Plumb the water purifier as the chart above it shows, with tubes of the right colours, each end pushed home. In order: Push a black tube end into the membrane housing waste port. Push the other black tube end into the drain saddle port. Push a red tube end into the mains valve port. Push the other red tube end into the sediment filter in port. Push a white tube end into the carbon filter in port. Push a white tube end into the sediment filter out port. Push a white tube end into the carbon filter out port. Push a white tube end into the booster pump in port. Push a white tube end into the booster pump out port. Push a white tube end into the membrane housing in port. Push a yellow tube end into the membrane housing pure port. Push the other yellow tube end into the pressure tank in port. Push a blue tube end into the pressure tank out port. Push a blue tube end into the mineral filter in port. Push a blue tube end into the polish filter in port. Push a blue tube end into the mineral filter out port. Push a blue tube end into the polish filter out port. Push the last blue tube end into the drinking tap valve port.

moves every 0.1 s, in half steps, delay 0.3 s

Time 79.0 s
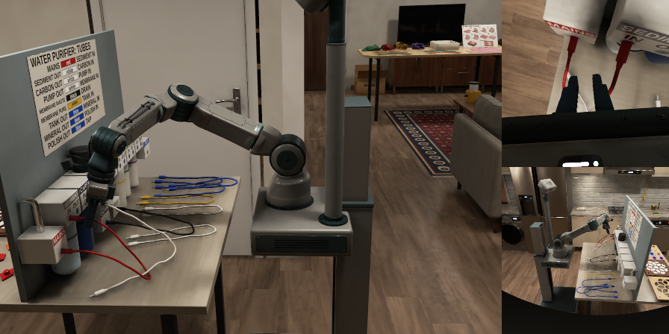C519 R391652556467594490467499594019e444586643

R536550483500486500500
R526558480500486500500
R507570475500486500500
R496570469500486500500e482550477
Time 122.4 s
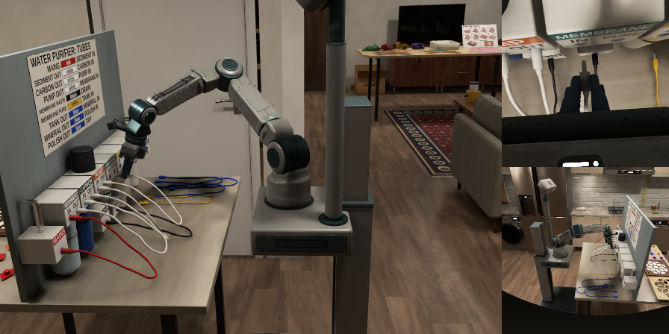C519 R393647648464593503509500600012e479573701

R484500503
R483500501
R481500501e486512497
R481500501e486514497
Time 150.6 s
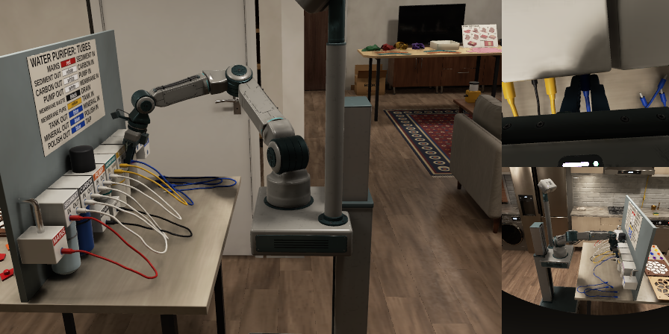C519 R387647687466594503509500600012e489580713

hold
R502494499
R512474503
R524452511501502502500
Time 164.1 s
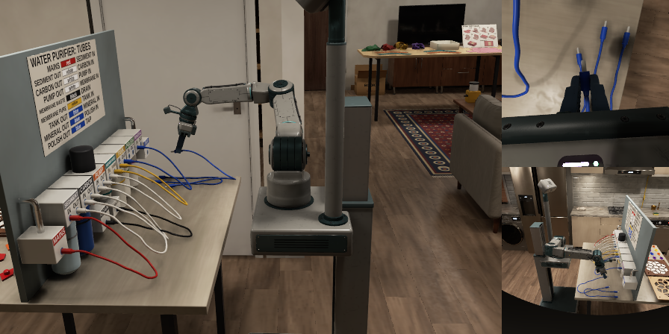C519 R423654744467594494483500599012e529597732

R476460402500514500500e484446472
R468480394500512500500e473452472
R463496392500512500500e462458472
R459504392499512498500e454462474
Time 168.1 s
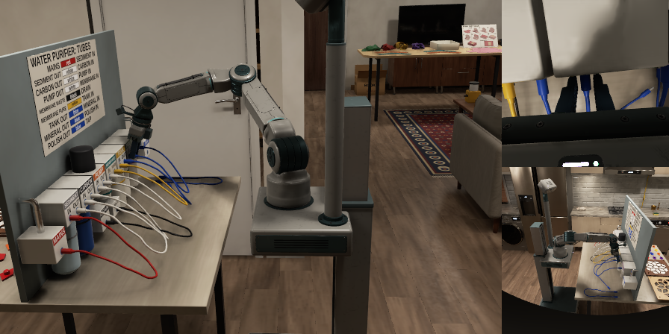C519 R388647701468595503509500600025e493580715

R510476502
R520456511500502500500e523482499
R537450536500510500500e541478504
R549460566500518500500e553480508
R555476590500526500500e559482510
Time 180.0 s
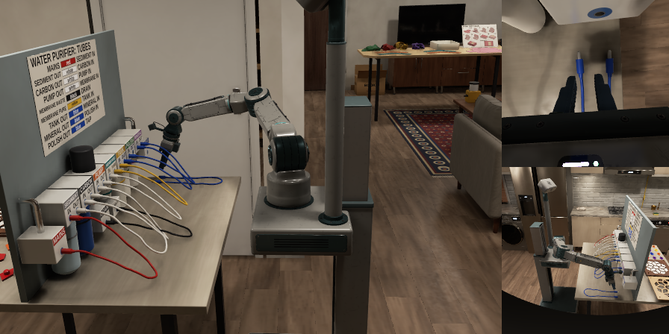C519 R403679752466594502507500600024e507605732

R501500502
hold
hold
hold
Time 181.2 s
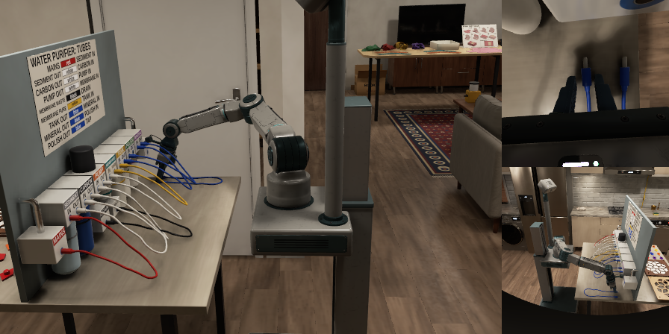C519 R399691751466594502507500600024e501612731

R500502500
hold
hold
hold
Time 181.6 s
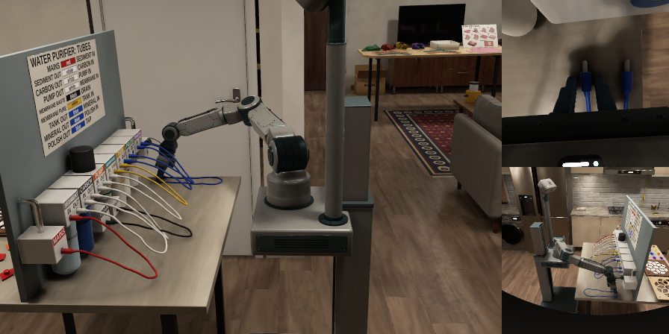C519 R398692751466594502507500600024e500613731

R500502500502500499476
hold
hold
hold
R506490504e508500503
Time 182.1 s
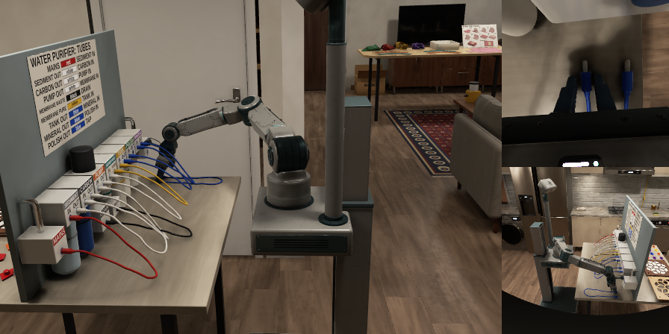C519 R398692751466594503507500600013e500612731

R518470507e524488505
R531442511
R543420514498500501500
R549408514
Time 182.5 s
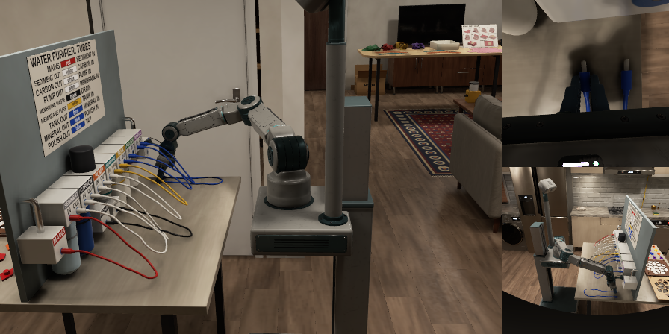C519 R399690752466594503507499600012e502612732

R551402509e558448497
R549400499e555446492
R548400491e554444488
R546400485e549440483
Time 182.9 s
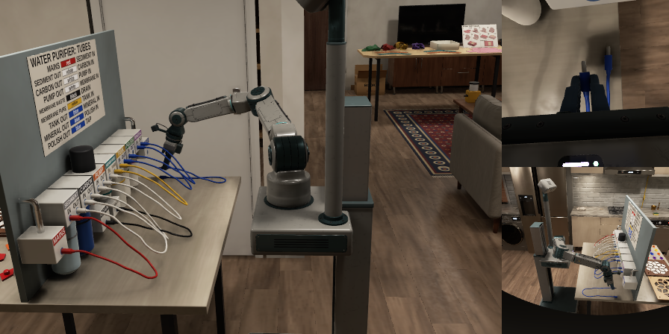C519 R407676755466594503507500600012e510604732

R544400481500500500500e548440480
R541402470e545442477
R535408455e540442472
R522420434e529444470
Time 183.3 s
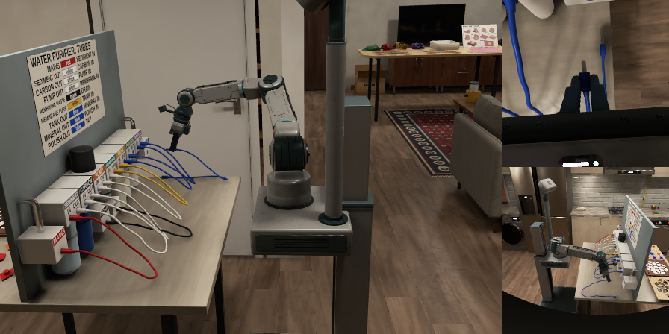C519 R418653752466594503507500600012e523589728

R505438415e517446469
R496454402e506450467
R489466396e498454468
R478476396e483460470
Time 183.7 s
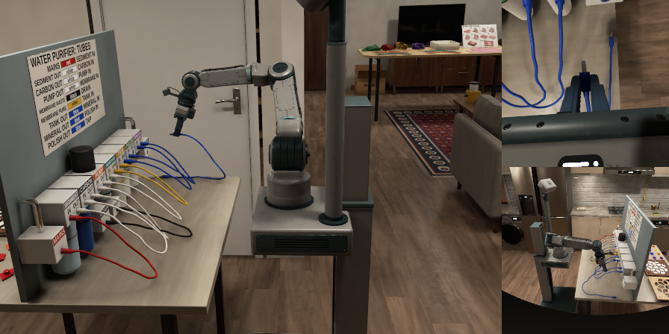C519 R423637740466594503508500600012e530578723

R461488402e462468477
R441512421e438486487
R423536450500502500500e419508499
R416552477e414526506
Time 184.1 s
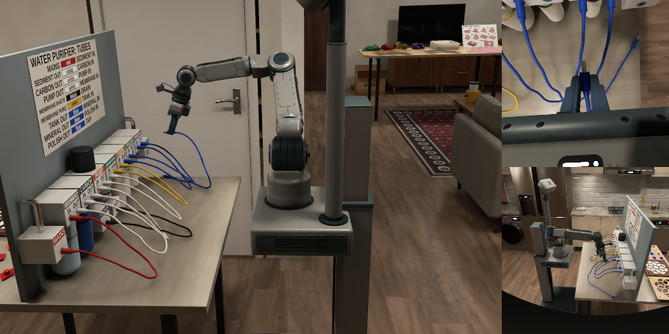C519 R419632720466594503508500600012e526569716

R424556491e421534509
R442550496
R458544498
R474532500500500500500
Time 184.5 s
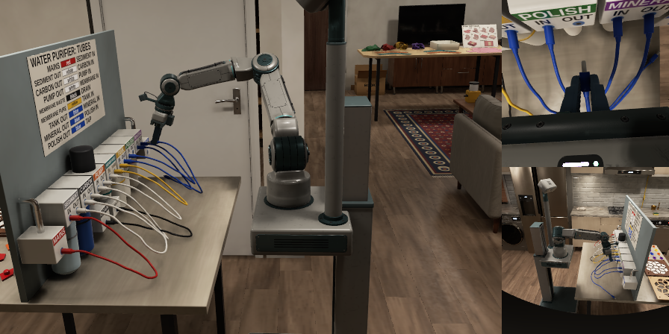C519 R403640713466594503508500600012e510573717

hold
hold
R500498500
hold
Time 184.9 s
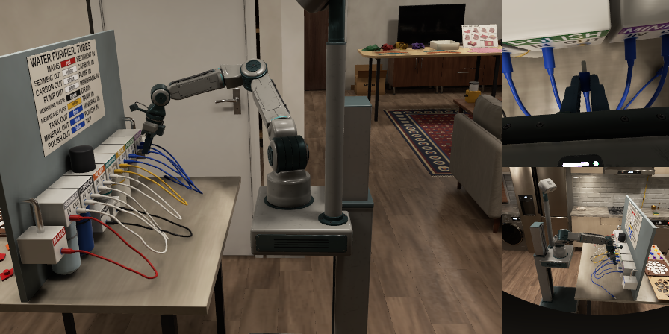C519 R397647712466594503508500600012e504576718

hold
hold
R494498500499500498500
R484498504
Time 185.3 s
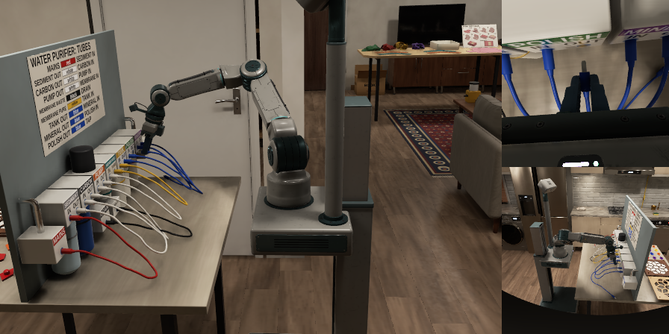C519 R397647712466594503508500600012e503577718

R480500504501500497500
R481500501
R483500501
R483500501
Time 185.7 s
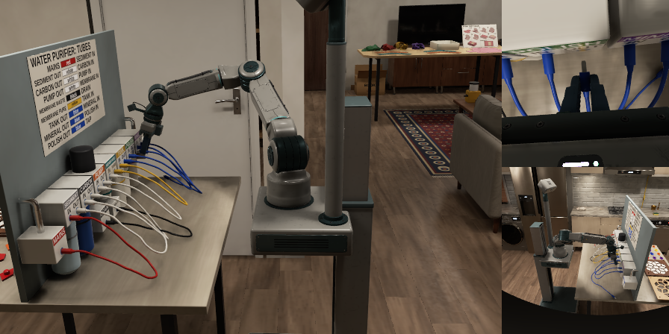C519 R395647713467594503508500600012e502577718

R482500503
R479500502
R477498501
R474498500e478514500
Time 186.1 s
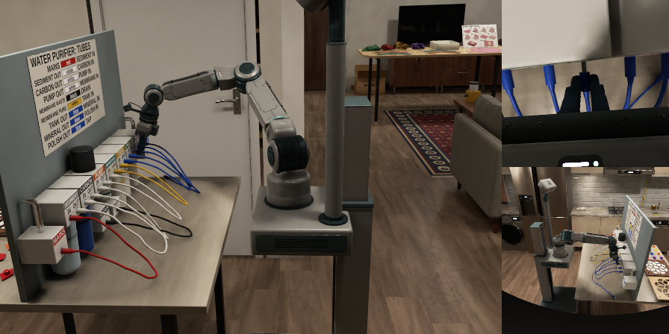C519 R391647713468595503508499600012e497579717

R478500500e486514502
Re492508501
hold
hold
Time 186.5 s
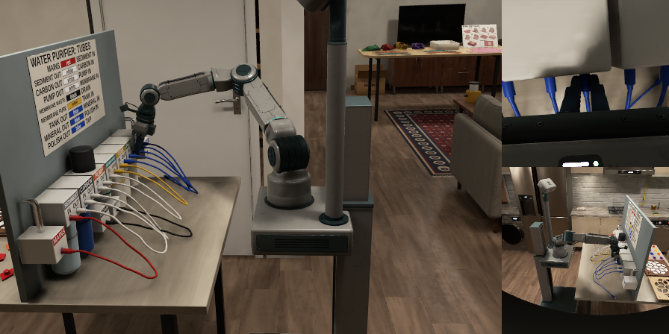C519 R389647714469595503508499600012e494581717

R497500499
R504500498
R506498498
R506498498
hold
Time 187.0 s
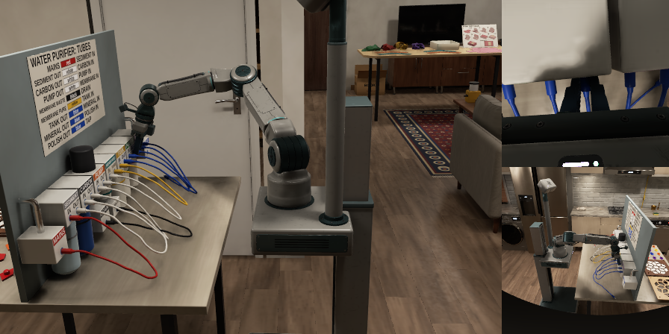C519 R389647714468595503508499600012e495580717

R506498500
hold
R502498499500500500500
hold
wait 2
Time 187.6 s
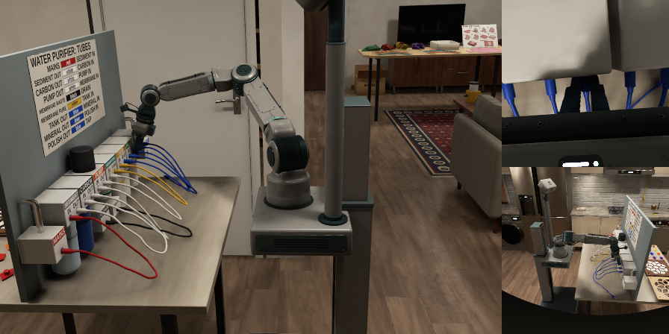C519 R389647714467594504508499600012e495580717

R500500500
hold
hold
hold
R500500500500500500515
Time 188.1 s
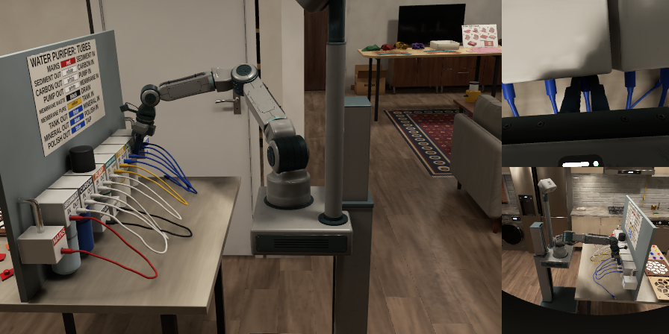C519 R389647714467594504508499600012e495580717

R500500500500500500512
hold
hold
R504494500
R514470503
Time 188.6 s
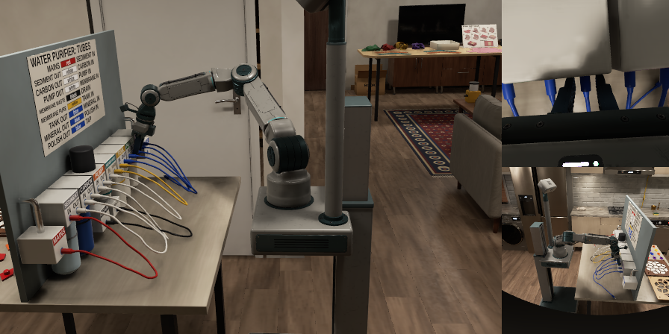C519 R389647714467594504508499600027e495580717

R526450515500504500500
R538448549501512502500
R546462583499520503500e550488509
R547480606500528504500e547498515
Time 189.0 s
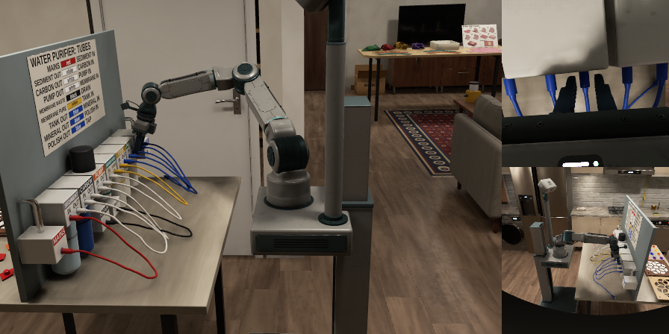C519 R391642715467594504509499600024e498577716

R543492612500532504500e540502513
R541498613502536506500e533500510
R540504611502540506500e527502508
R540522605502540506500e521506509
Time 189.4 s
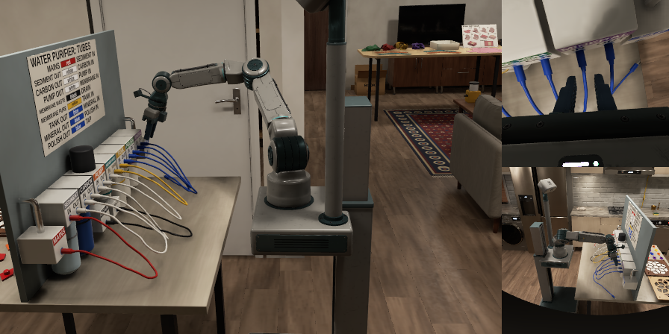C519 R400637734466593510526500596024e507576718

R534544590502540506500e513510510
R526576561503540503500e502512510
R518594532503538503500e493510505
R516588506503530503500e492504501
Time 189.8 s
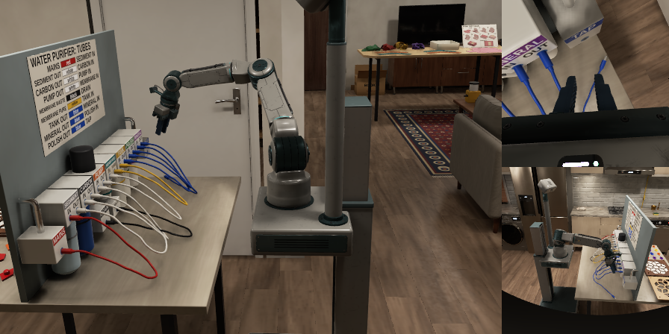C519 R408641755466592520552500586024e512577720

R519570499503522503500
R524558496503518503500
R518562497503516501500
R494576500501518502500e467524505
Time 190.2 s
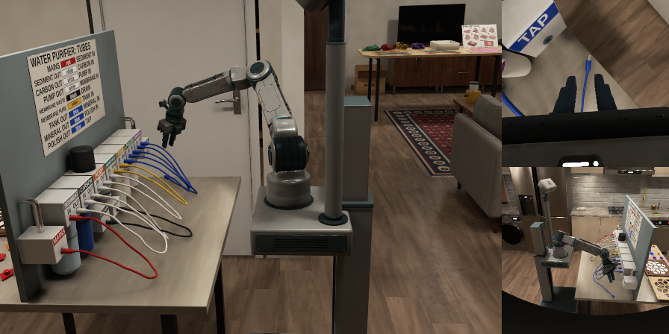C519 R411658758470591529569500572024e511578721

R472588505501520502500e446546512
R471584508501516502500
R482562508503510501500
R495532504
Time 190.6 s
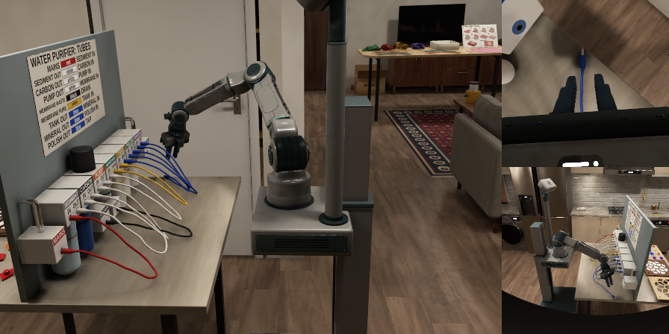C519 R411673759473590533578500563024e505582722

hold
hold
hold
hold
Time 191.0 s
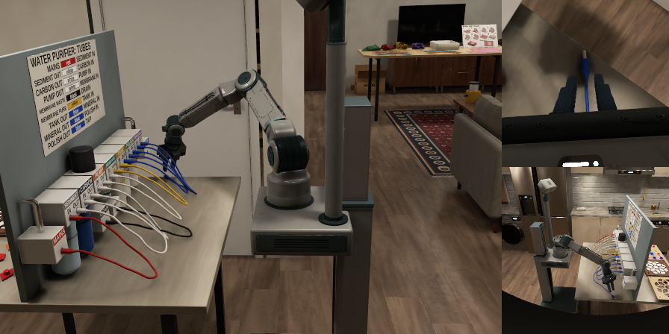C519 R409681760474590536581500559024e500587722

hold
hold
hold
hold
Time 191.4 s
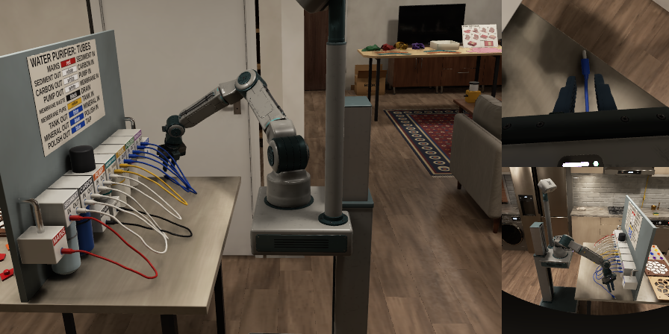C519 R409681760474590536581500559024e500587722

R495518509
R490536517
R485548521
R486544519500498500500e486542513
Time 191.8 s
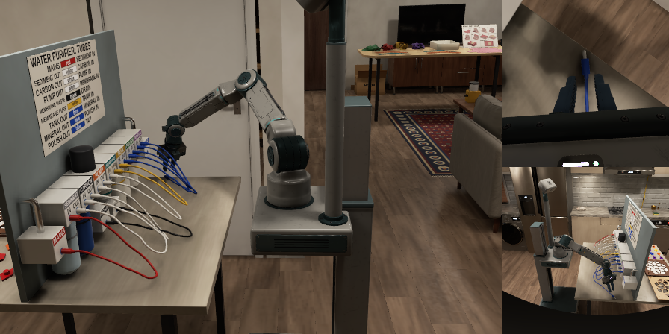C519 R409681760474590536581500559024e500587722

R490534513
R493526509
R496512506
hold
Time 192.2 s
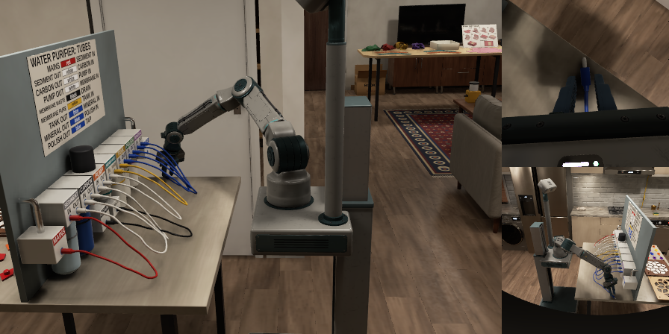C519 R406691764474590535580500560024e496595725

hold
hold
hold
R500500500500500500476
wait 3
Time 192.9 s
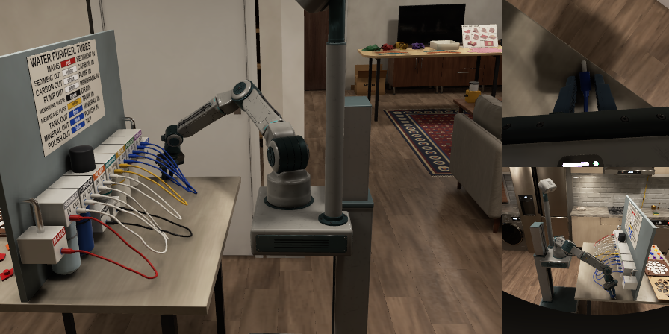C519 R406692764474590535580500560024e496597725

R511488495
R530464489500496500500
R537446489500488500500
R524442490500474500500e554468503
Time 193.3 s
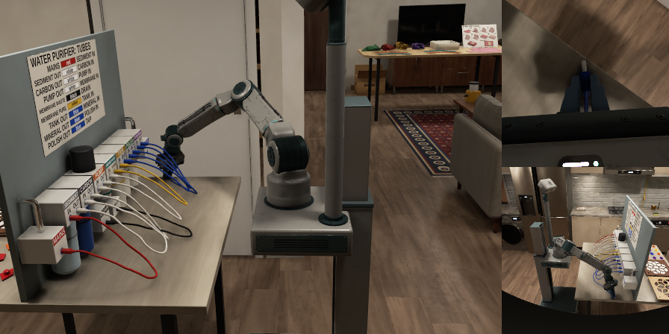C519 R406692764474590535580500560012e496596725

R502452495500464500500e545490509
R488458497500462500500e533506512
R486462497500462500500
R494464496500460500500
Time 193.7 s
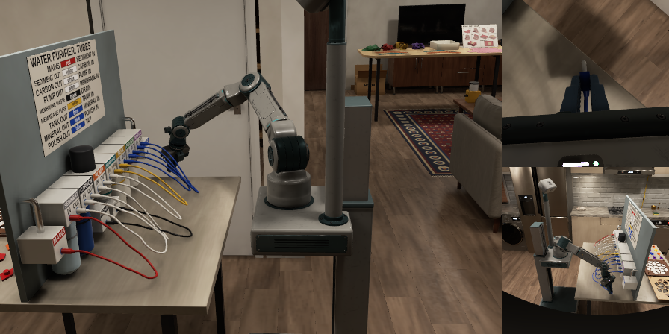C519 R411681762468590531570500572012e506589725

R499464498500460500500
R495464498500460500500
R490466496500462500500
R491464495500462500500
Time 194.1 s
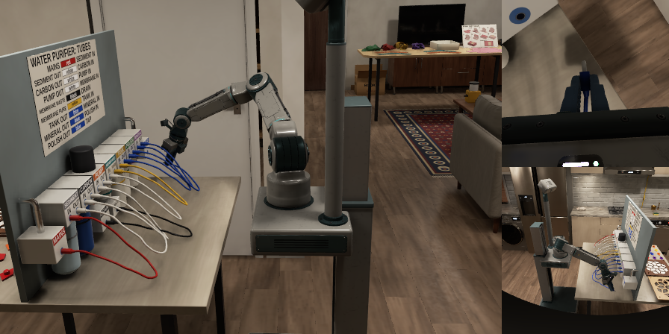C519 R409674762461590521548500588012e512591728

R492460492498460501500e513528514
R485456491498460501500e503528512
R475466487500470500500e485522506
R463482483
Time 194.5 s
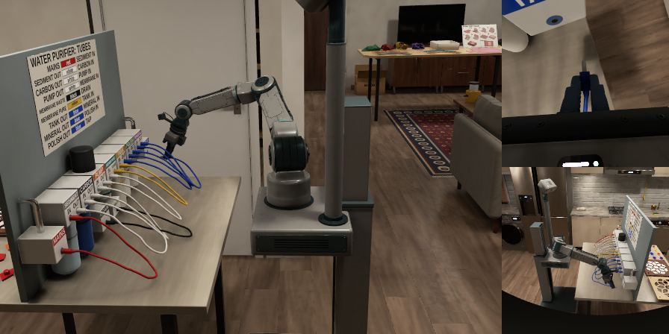C519 R407666761457590510522500597012e515595730

R465496484
R480500493500500500500
R496500500
hold
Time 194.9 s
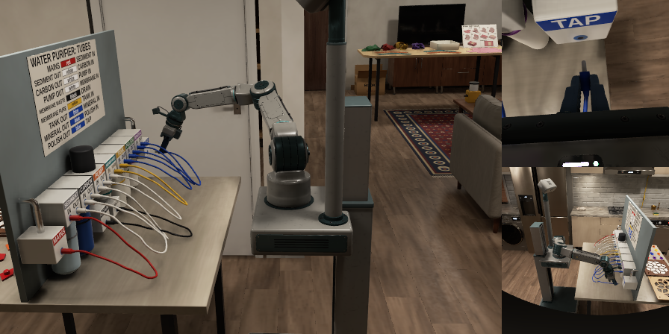C519 R401661758456590504509500600012e511598730

hold
R489500505499498498500
R479500507
R476502506
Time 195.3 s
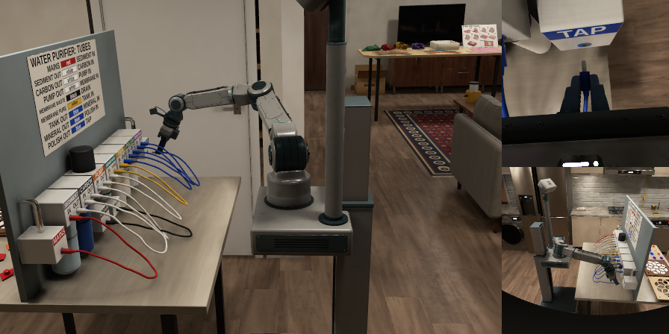C519 R400662758456589504509500600012e510598730

R479500502
R484500503
R483500501
R480502500
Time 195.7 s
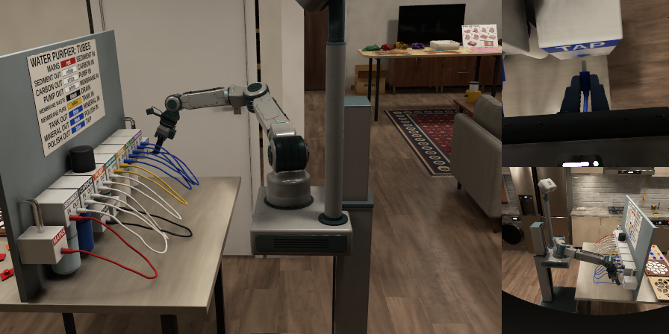C519 R396662759456590503508500600012e505600730

R478500500
R474500500
R472500501
R474500500
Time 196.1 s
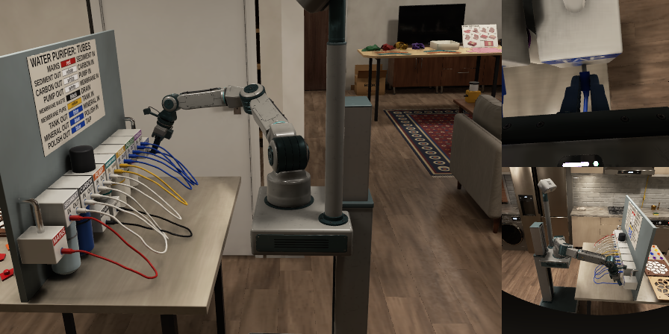C519 R393662759457590503508500600012e501601729

hold
R485500500502500504500
R484500498
hold
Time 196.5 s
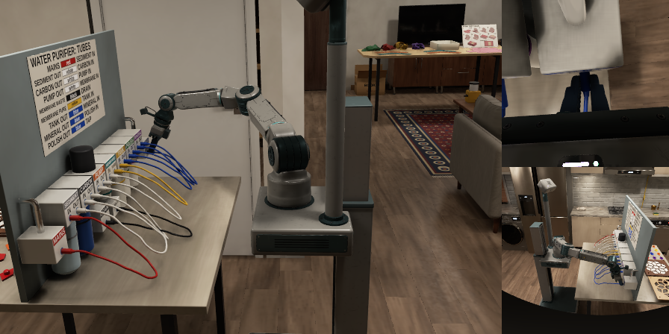C519 R391662760458591503508500600012e498602728

R490500498
R499500498
R503500497
R503500497
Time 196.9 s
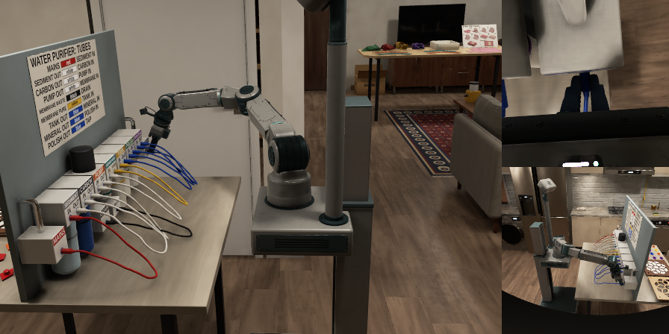C519 R391662760458591503508500600012e498602728

R503500497
R503500497
hold
R500498500500500500500 B500500500
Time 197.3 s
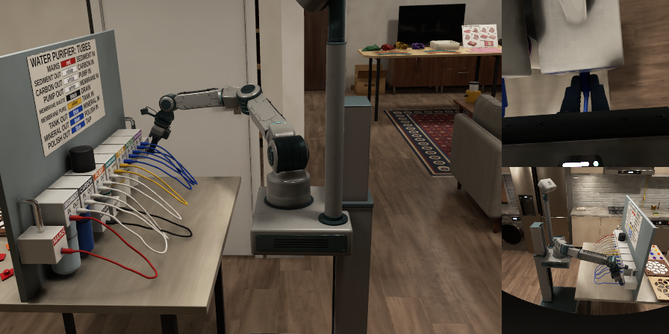C519 R391662760456590504508500600012e500601728

hold
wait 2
R499500498500500500528
hold
hold
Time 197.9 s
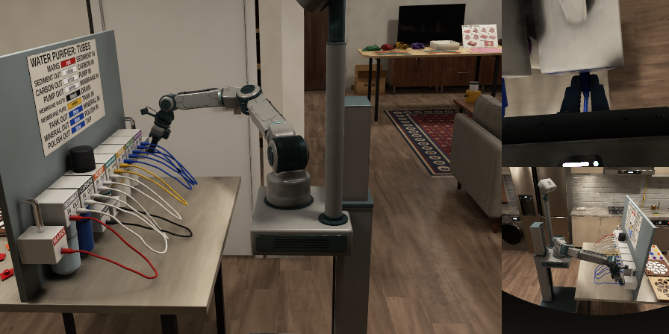C519 R391662760457590504508500600012e499601728

hold
R502498499
R510484498
R520464496500498500500
R540442496
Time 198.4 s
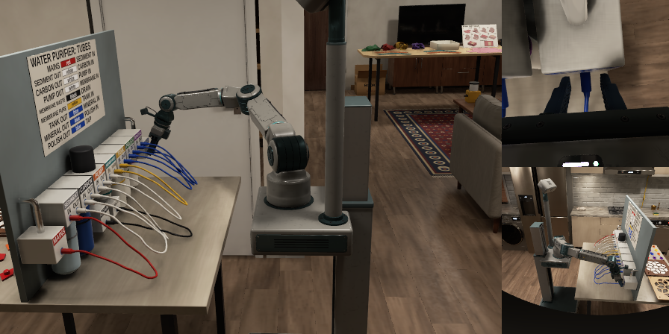C519 R391662759457590504508500600040e499601728

R554428495
R569424493e572450496
R575428492500500500500e578454495
R576438494e576460494
